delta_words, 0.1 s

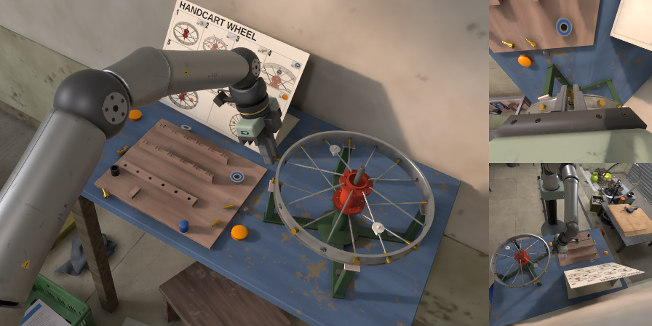R 127 790 719, 37 90 -20, 48 0 88, 11. Camera 916, 6 75 66, 100 -9 0

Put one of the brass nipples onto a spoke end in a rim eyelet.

R right 1 up 1 near 2 close 11
